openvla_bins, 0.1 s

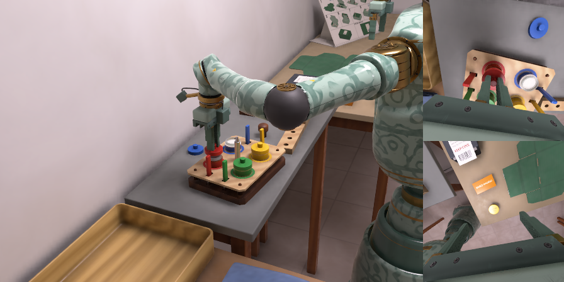R 626 -412 1713, 6 88 48, 57 -42 71, 110. L 5 9 1243, 4 88 48, 56 -42 71, 14. Base. Camera 705, -5 -88 -47

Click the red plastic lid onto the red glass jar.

128 128 128 128 128 128 255 128 131 130 128 128 128 15 128 128 128
